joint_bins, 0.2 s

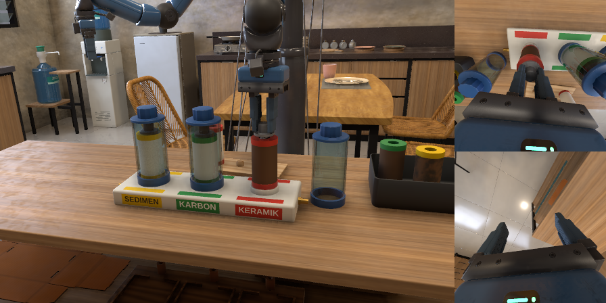R joints -7 35 79 0 -114 7, 621 -148 293, 0 0 -100, 0 100 0, 94. L joints 60 33 64 0 -97 163, 354 695 189, 0 1 -100, 69 -73 0, 23. Torso joints 830. Base. Camera 732 1419 409, -35 -88 -32, -92 39 -4

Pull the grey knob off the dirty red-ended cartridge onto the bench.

127 129 127 128 128 128 255 128 130 132 128 121 128 0 128 128 128 128
